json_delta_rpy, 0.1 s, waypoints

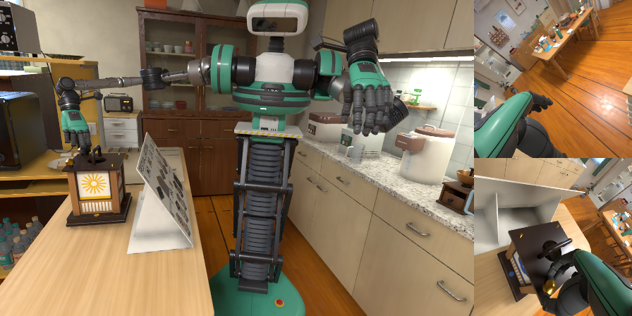R 292 -662 1065, -8 -13 -99, 65 75 -16, 34, tips 15 22 124, 24 71 126, 6 71 125, -10 41 66, -21 39 59. L 535 167 1268, 0 0 -100, -100 0 0, 96, tips 15 12 123, 21 -106 124, 4 -106 125, -13 -107 122, -28 -104 102. Base. Camera 1145 -35 1367, -95 -8 -32, -10 99 6

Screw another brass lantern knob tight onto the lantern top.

{"right": {"position": {"x": -0.3, "y": 0.4, "z": 0.0}, "rotation": {"roll": 0.1, "pitch": 0.1, "yaw": -0.4}, "grip": 0.22, "thumb": {"thumb_x": 0.0, "thumb_y": 6.5, "thumb_z": 0.0}, "index": {"index_x": 0.0, "index_y": -8.7, "index_z": 0.0}, "middle": {"middle_x": 1.0, "middle_y": -7.7, "middle_z": 0.0}, "little": {"little_x": 0.2, "little_y": 0.0, "little_z": 0.1}}, "left": {"position": {"x": -0.1, "y": 0.1, "z": -0.3}, "rotation": {"roll": 0.0, "pitch": -0.1, "yaw": 0.0}}, "base": {"forward": -0.2, "left": -0.1, "turn_left": 0.0}}
